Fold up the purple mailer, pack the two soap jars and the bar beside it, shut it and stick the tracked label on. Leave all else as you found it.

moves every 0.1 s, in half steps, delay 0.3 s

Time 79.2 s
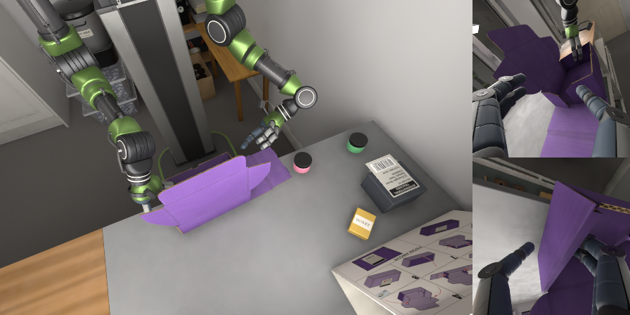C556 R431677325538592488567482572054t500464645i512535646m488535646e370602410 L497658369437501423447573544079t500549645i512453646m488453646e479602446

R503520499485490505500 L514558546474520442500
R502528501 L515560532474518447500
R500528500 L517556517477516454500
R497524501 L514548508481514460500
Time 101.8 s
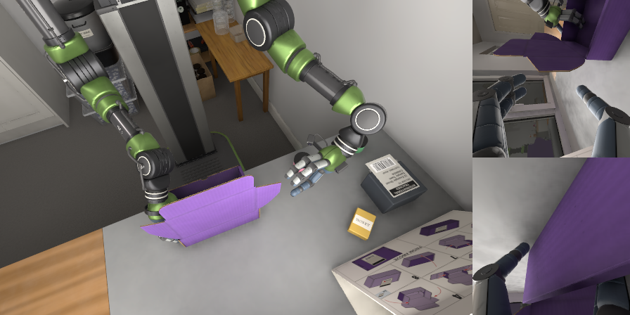C556 R442683311535591480558496581068t500457645i512542647m488542646e380601398 L521642320416516448515599508079t500549646i512453647m488453647e511585408

hold
Ri500501501
hold
L484500496500502500500
R499516504 L461498491500508500500
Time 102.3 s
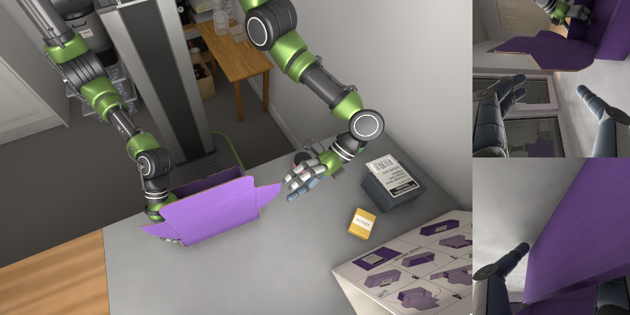C556 R442683311535591479558496581068t500457645i512542646m488542646e380601398 L520641318416514447512599507079t500549646i512453647m488453647e511584407

L444498501498508499500
Ri500501502 L438500531496504499500
L438502557492498499500
L437502572488494497500
Ri500501503 L431500565484492498500
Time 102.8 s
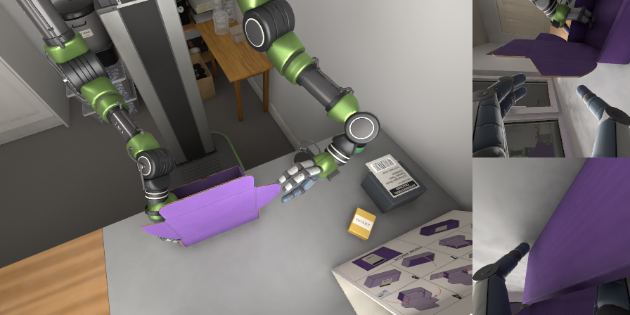C556 R442683311535591480558496581068t500457645i512542646m488542646e380601398 L514641318414514450513599506079t500549646i512453647m488453647e507587409

L417500551482492497500
L407498527481492499500
R497516501 L400498501478488500500t500498500
L409498474478484500500
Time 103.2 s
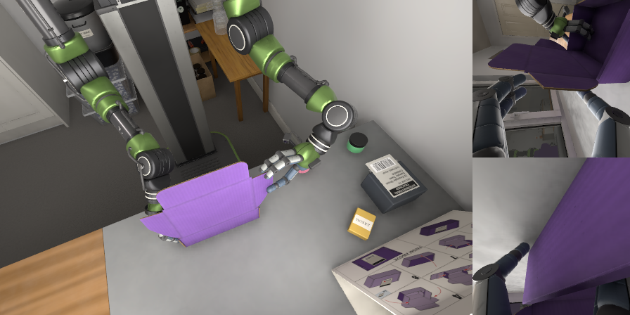C556 R442683311536591480558495581068t500457645i512542646m488542646e380601398 L505642327416513447514599501080t500550646i512453647m488453647e497595421

L421498451478482500500t500497500
Ri500502502 L441500438480484501500
L462502429482486501500t500498500
L479504440487488501500
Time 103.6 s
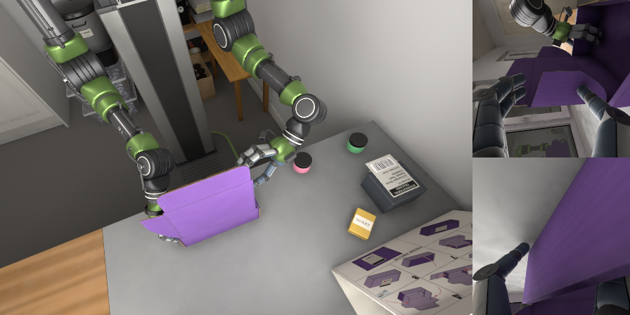C556 R442683311536591480558495581068t500457645i512542647m488542646e380601398 L489641329421507440517598489080t500550645i512453647m488453647e484601435

L492504460
hold
hold
Ri500502502 Lt500501500
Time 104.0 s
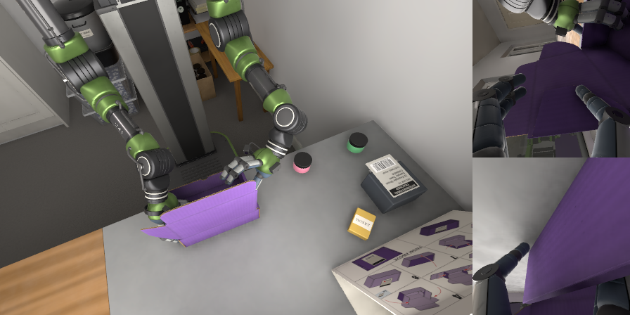C556 R442683311536591480558495581068t500457645i512542646m488542646e380601398 L482641318425500433517597481078t500548645i512453647m488453647e483600432

hold
Lt500502501
hold
Lt500503500
hold
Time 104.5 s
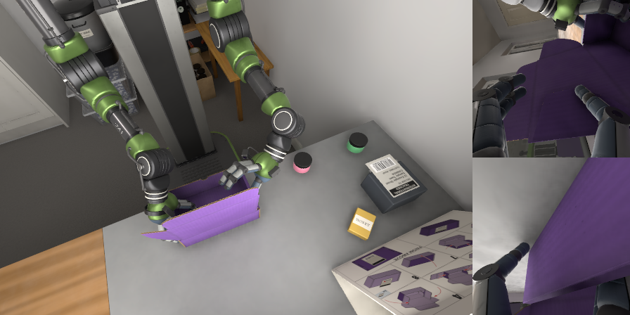C556 R442683311536591480558495581068t500457645i512542646m488542646e380601398 L482641317426500432517597481077t500547645i512453647m488453647e483600432

hold
Lt500503500
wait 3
Lt500503500
hold
hold
Lt500503499
hold
hold
L504496532506504500500
L513494565513506501500t500502500
L530494581517512500500
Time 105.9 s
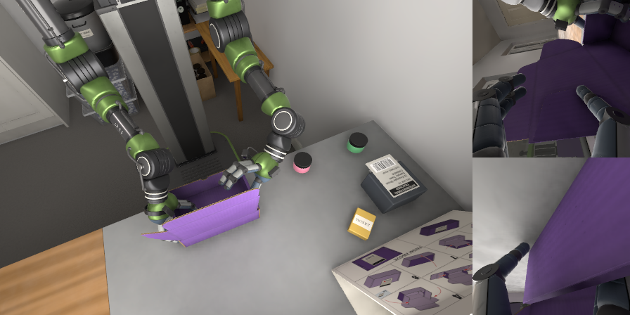C556 R442683311536591480558495581068t500457645i512542646m488542646e380601398 L482641317426500433517597481080t500549645i512453647m488453647e483600432

L547494577519514501500
L566498565516516502500t500499501
R499514504t500496500i500506502m500505500 L572500557515514500500t500495501i500504500m500504500
R499504504t500495500i500508502m500506500 L548502553517508483500t500488500i500505500m500505500
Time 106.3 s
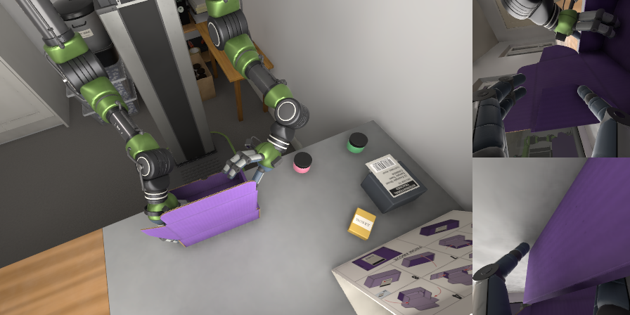C556 R442683311536591480558495581068t500457645i512543646m488542646e380601398 L485641326424504436517598487081t500551645i512453647m488453647e482601436

R499490504t500495500i500509501 L512502556521502463500
R499466504i500510501 L477508562527496444500t500496500i500505500m500505500
R499438504i500509500 L457516565531492428500t500497500i500505500m500505500
R493404506i500500499 L447534556533490416500t500499500i500501500m500501500
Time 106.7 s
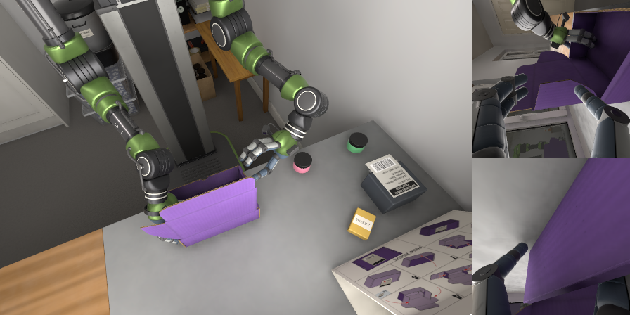C556 R442682311535591480558496581076t500452645i512545648m488547646e380601398 L495642337421517442523597497068t500542645i512457647m488457647e483601438

R485386511501500498500i500496499 L446554539536490409500t500493500i500503500m500503500
R470392531513504488500 L455572514538490405500t500499500
R451408553527508474500 L466584493536490405500t500496499i500505499m500505499
R423414573544514460500 L479586477535492406500t500502500i500501500m500501500
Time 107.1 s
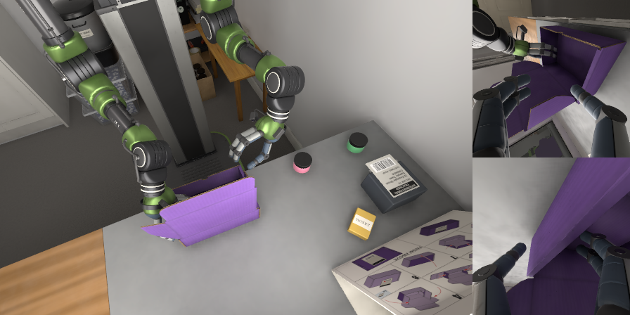C556 R441669311535591478559497581080t500451645i512550647m488547646e377602402 L488648346441559446562577516061t500538646i512460647m488460647e473602452

R401412575555518449500 L486582471533492412500
R384424536559518444500 L492566471528492425500
R378442488559516444500 L497554475522494440500
R389460432560516442500 L499550480516496455500
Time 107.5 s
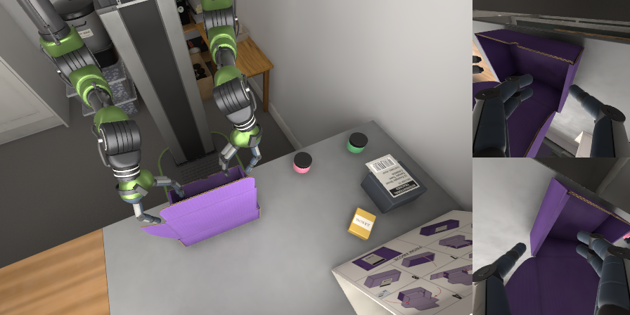C556 R431654321550586493561470573079t500451645i512548647m488547646e369602412 L484663344483590460590531532058t500538645i512463647m488463647e475602447

R423472381560518442500 L501560487
R460480348561518440500 L501568496
R500482345559518444500 L502562501
R532484356555518449500 L501550503
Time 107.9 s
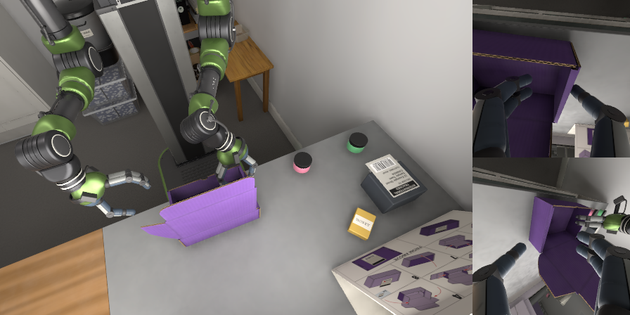C556 R414647315576564513551430550079t500451645i512548647m488547646e373602403 L484673341512594469593500536059t500538646i512462647m488462647e473601435

R561484385551516454500 L500536504
R585484416548516457500 L500526504
R580488450537512467500 L501516503
R555492477
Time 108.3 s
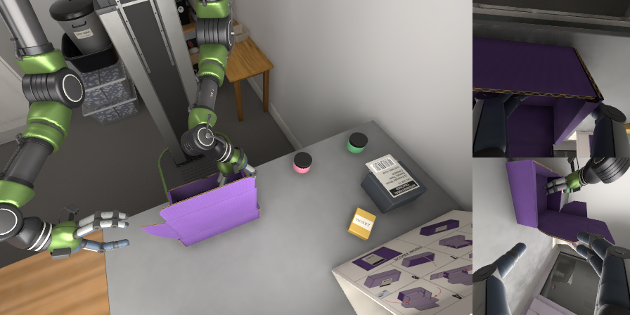C556 R417644290593531520527406519079t500451645i512548647m488547646e372594368 L484682341513594470593498536059t500538646i512462647m488462647e472601432

R525498493509504493500 L503512503
R509500499
Li500498502
hold
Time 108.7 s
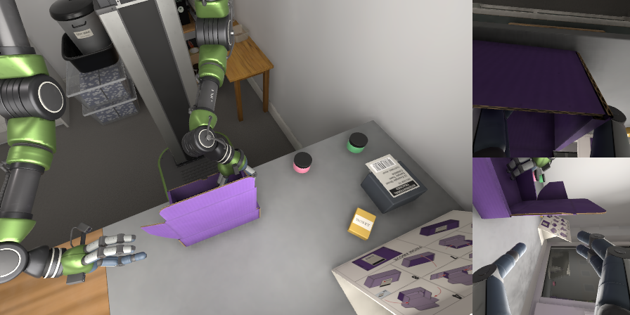C556 R427641284597514519514401503079t500451645i512548647m488547646e373587355 L484683340512594469593500536059t500538646i512463645m488462647e472600432

R507500505
R525500519500502500500 L502514505
R539500537500504500500 L502516505i500497503
R530498564496504499500
R512496582493506497500 Li500496503
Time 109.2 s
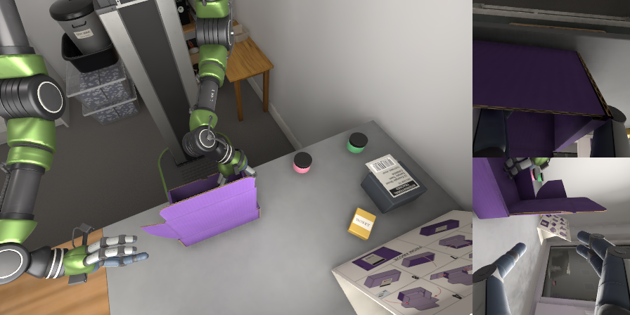C556 R428642284597513519513401502079t500451645i512548647m488547646e374587356 L484683340512594469593500536059t500538646i512463645m488462647e472600432

R501498593490506494500
R505498595488508493500
R522496591487508490500 Li500495504
R542494584485508490500
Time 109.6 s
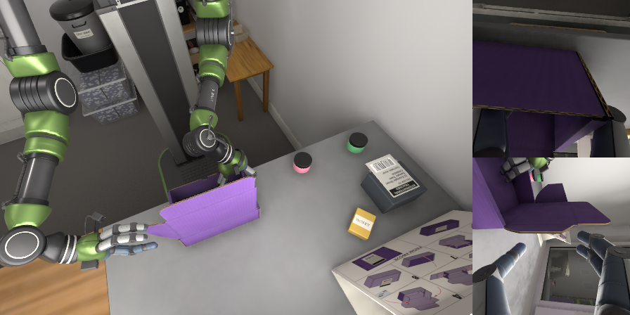C556 R432642292598513516513401504079t500451645i512548647m488547646e375593366 L484683340511594469593501536059t500538646i512464645m488462647e472600432

R564494571483510489500
R581496552484514487500t500503501 Li500494503
R591498526484518487500 Li500493503
R590502501484518485500t500504501
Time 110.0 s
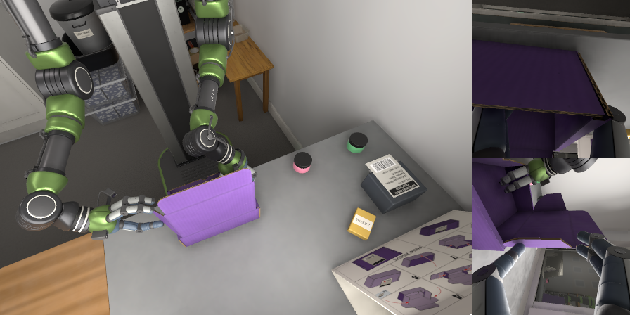C556 R435641308599510510509401512081t500449645i512548647m488547646e374601390 L484683340511594469593501536058t500538646i512464646m488462647e473600432

R579504480486516486500 Li500493503
R565508468489514489500t500502500 Li500493503
R542506471 Li500492503
hold
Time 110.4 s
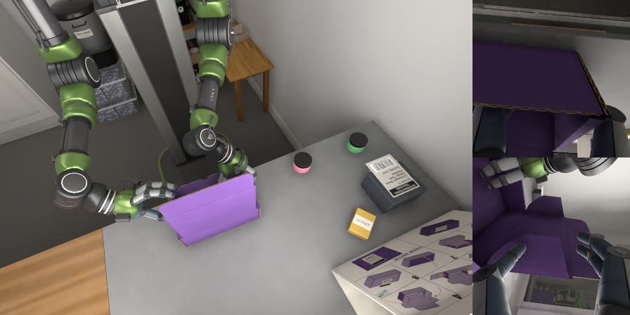C556 R449641311600504500503402521079t500452646i512548647m488547646e375601396 L484683340511594469593501536059t500538646i512464647m488462647e473600432

Rt500499500 Li500492502
hold
Rt500498500
Li500491502
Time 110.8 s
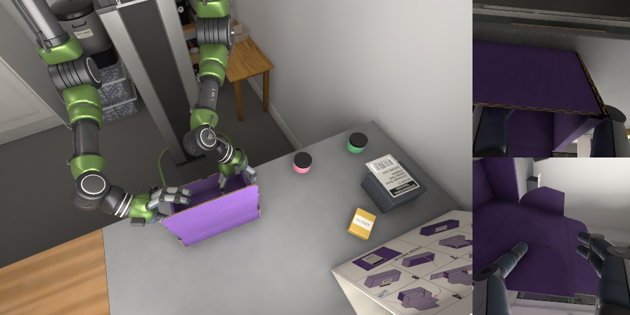C556 R456641307600500495501403525077t500454646i512548647m488547646e377601394 L484683341511594469593501536059t500538646i512463647m488462647e473600432

Rt500497500
hold
hold
Rt500497499
Rt500496499
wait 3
Li500491503
hold
Rt500498500
Li500490502
Rt500498501
hold
hold
R487498510502496501500
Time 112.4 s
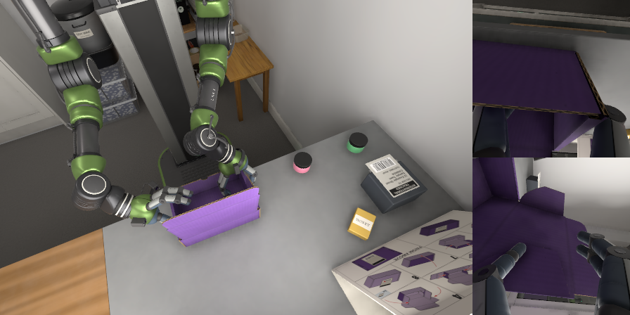C556 R456641307600500495501403525079t500451645i512548647m488547646e377601394 L484683341511594469593501536059t500538646i512463647m488462647e473600432

R462494526507492505500
R436492530512486509500 Li500490502
R420492522514484512500 Lt500501500i500489502m500499500
R412494506514484512500 L499510504t500509500i500480501m500491500
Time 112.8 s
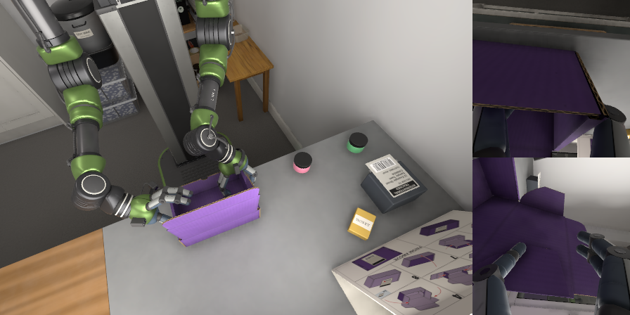C556 R455641308600500496501403524080t500450646i512548647m488547646e376601395 L484683341511594469593501536059t500538646i512462646m488462647e473600432

R406498493513484510500t500498499m500499500 L499500504t500510500i500477501m500490500
R415498503513496516500t500503500i500495500m500495501 L499478502i500475500
R436498526514512525500t500504500m500495500 L499452502i500477499
R446500554517530539500t500505500i500495500 L500418504i500494499
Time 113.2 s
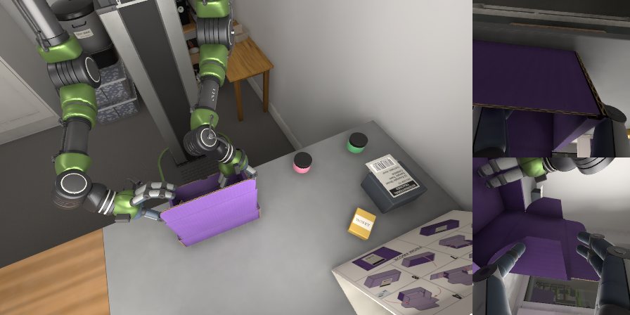C556 R442640312600507504506402517081t500449646i512548647m488547646e374601394 L485683341511594469593501536067t500543646i512461647m488458647e473601432

R445500566519544549500t500504500 L503390514t500505500i500505500m500495500
R444506542521552556500t500500499i500499500 L504378534499496497500t500513500i500501500m500487500
R448512494522556558500t500505500i500496500m500496500 L502378559497490497500t500513500m500487500
R461516452520554558500t500503500i500499500m500499500 L527386584493484497500
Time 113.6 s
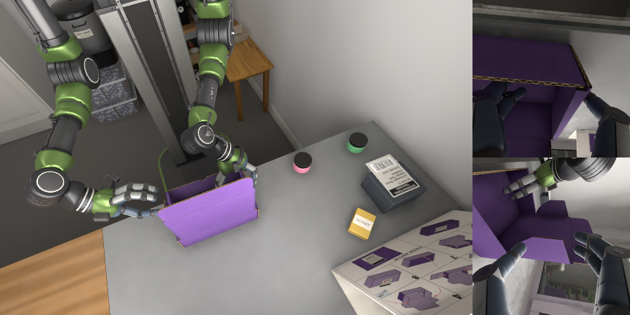C556 R431641315598522498522403507073t500453646i512543647m488543646e373602406 L484674341513595470593499536086t500548646i512439647m488453647e473601436

R473516433519548551500t500505500i500497500m500497500 L564394603491480496500
R486512445513536538500t500501500i500501500m500502500 L613414580489476496500
R494504467506522522500t500499500 L648440529489474496500
Rm500502500 L651468468489474496500
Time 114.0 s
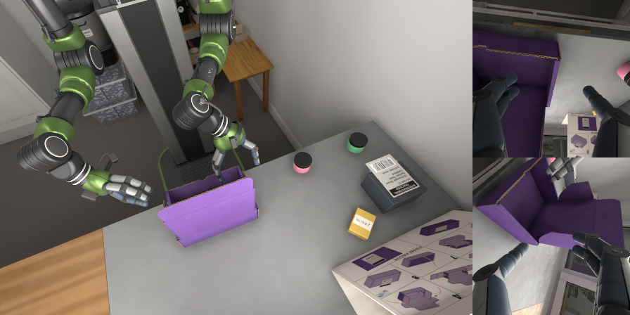C556 R422644314581553475550415484067t500457645i512541647m488541646e372602409 L487655350516593468591499541105t500561646i512439647m488440647e475602448

Rt500499500 L626488421491478494500
L587496416493484495500
L547498441495490496500
hold
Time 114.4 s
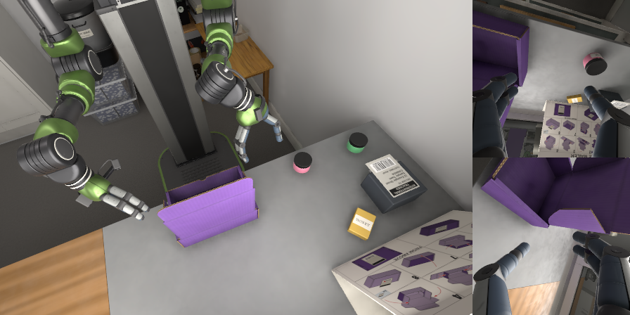C556 R421645308570564468558423473068t500457645i512542647m488542646e373602405 L509645353522591465585500553106t500562646i512439647m488439647e475602447

hold
hold
hold
hold
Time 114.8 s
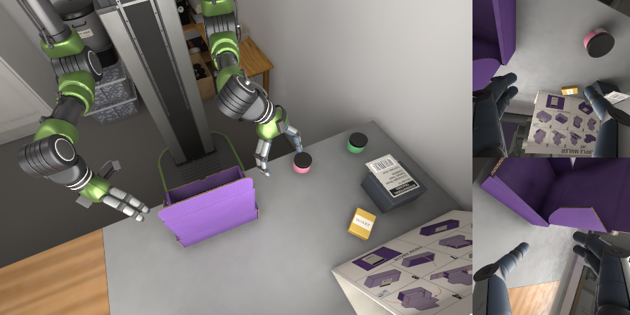C556 R421645308570564468558423473068t500457645i512542647m488542646e373602405 L517645344525590464582500558106t500562646i512439647m488439647e476602439

hold
R499500502
R499500504
hold
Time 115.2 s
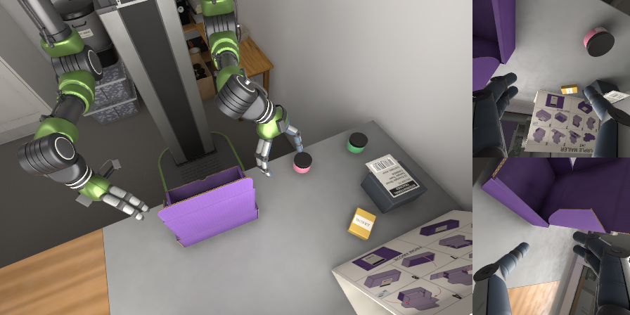C556 R421645308570564468558423473068t500457645i512542647m488542646e373602405 L517645344526590464581500558106t500562646i512439647m488439647e476602439

hold
hold
hold
B505500500
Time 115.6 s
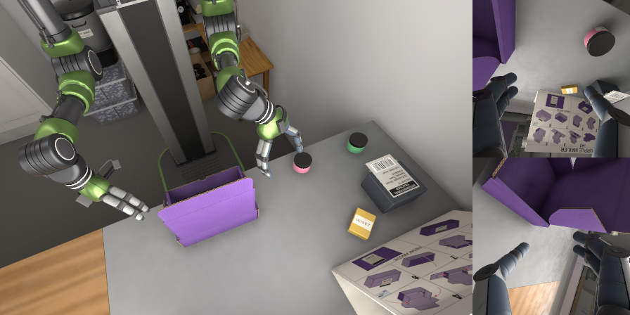C556 R421645308570564468558423473068t500457645i512542647m488542646e373602406 L517645344526590464581500558106t500562646i512439647m488439647e476602439

B516499499
R501500498502500501500 B529499498
B536499497
B535499497
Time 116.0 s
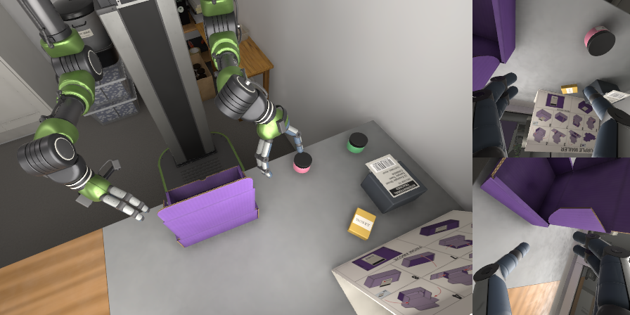C556 R421645308570564468558423473068t500457645i512542647m488542646e373602405 L517644343526590464582500558106t500562646i512439647m488439647e476602438

B525499498
hold
hold
hold
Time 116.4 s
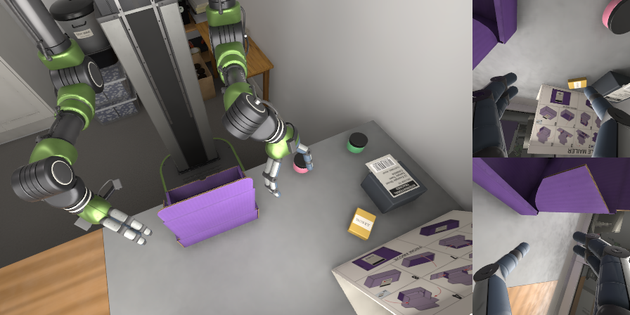C556 R426646291569565468558424472068t500457645i512542647m488542646e379602390 L523646325525590464582500557106t500562646i512439647m488439647e482601422

hold
hold
hold
hold
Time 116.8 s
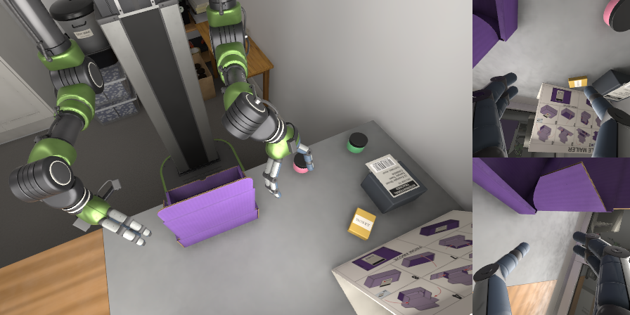C556 R425644294570564467558423472068t500457645i512542647m488542646e378602391 L521644329526589463582500557106t500562646i512439647m488439647e482602424

hold
hold
hold
hold
